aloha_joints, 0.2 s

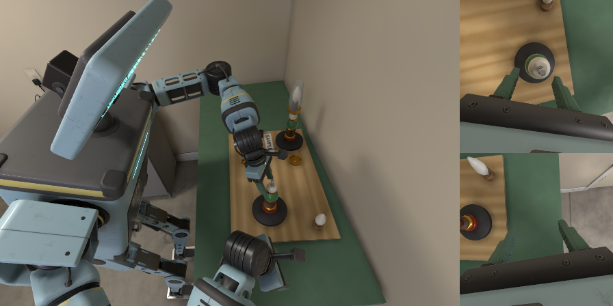R joints 85 57 -63 121 -119 85 50, 502 -252 953, 40 8 -91, 16 -99 -1, 76. L joints 116 21 -98 102 -104 72 57, 512 20 949, 27 -13 -95, -45 -89 0, 59. Torso joints 439. Base. Camera 419 -413 1598, -3 68 -74, 100 -4 -8
[2.025, 0.366, -1.717, 1.778, -1.812, 1.261, 0.996, 0.54, 1.486, 0.987, -1.091, 2.116, -2.076, 1.480, 0.870, 0.69, 0.439, 0.000, 0.000, 0.000]

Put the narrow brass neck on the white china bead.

[2.034, 0.464, -1.722, 1.931, -1.840, 1.288, 1.095, 0.51, 1.487, 0.986, -1.091, 2.116, -2.076, 1.481, 0.870, 0.69, 0.439, 0.000, 0.000, 0.000]
